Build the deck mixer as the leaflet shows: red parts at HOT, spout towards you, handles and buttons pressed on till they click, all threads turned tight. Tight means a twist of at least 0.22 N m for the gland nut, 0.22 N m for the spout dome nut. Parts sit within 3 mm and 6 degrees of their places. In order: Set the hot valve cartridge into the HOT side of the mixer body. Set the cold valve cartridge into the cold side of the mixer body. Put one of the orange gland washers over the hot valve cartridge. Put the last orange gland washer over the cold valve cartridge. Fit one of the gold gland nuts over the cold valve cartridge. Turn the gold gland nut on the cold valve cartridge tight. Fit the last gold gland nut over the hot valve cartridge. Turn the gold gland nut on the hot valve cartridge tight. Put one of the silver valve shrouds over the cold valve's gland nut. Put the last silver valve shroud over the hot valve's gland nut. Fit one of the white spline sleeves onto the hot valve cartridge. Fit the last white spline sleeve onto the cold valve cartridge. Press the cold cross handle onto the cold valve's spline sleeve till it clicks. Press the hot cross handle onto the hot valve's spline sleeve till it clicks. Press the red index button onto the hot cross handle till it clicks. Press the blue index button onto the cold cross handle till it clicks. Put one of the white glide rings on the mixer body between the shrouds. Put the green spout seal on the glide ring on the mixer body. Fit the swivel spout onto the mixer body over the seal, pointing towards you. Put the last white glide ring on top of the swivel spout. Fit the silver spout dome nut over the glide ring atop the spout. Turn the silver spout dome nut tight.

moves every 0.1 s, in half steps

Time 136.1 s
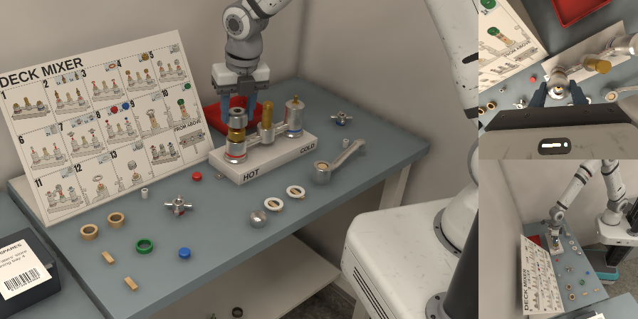C535 R507653501497599510595500533045e563533452

R502528500
R500520500
R500524498
R500532498
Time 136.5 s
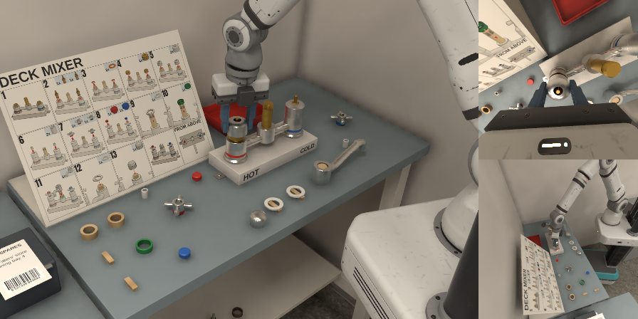C535 R507659501497599510595500533045e561535453

R500528500
R502516500
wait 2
R500502500
hold
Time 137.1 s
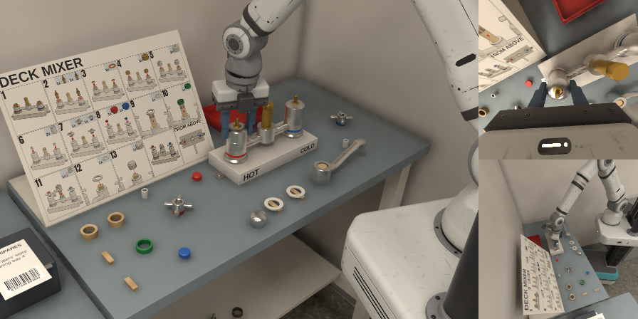C535 R507663501496599510595500533045e559537455

R500502500500500500510
hold
hold
hold
hold
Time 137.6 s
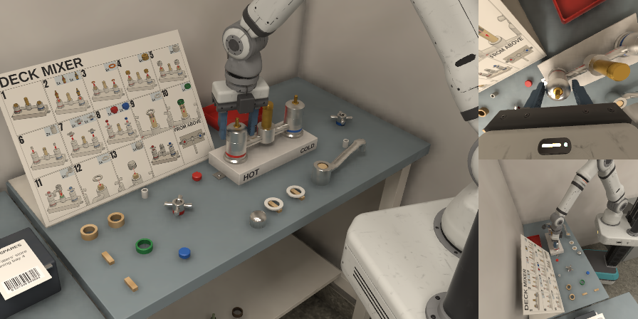C535 R507663501497599510595500533055e559537455

hold
R500474500
R499448498
R488428491500496500500
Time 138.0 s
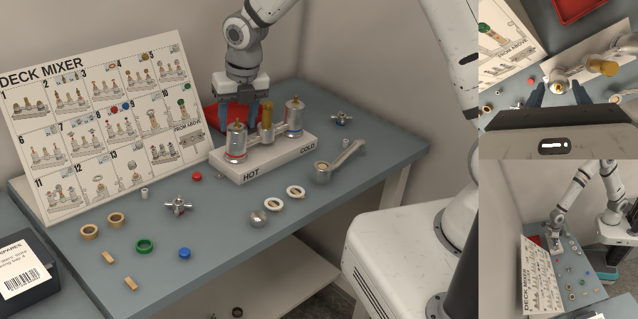C535 R507656501496599510594500533055e561535453

R473428483498492500500
R446458468497488497500
R427496455495484497500
R416530448495482497500
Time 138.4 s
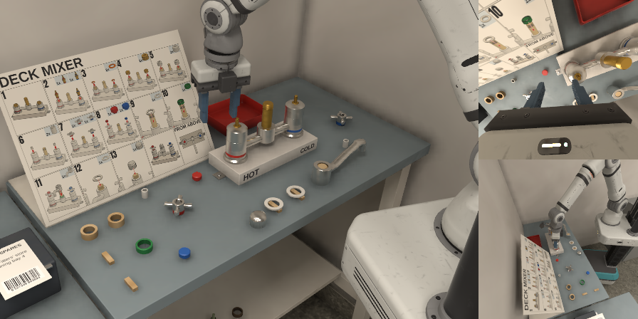C535 R495650494497600507591500542055e559534449

R420546449496482499500
R426556451496482499500
R427560453496484499500
R427562455496484499500
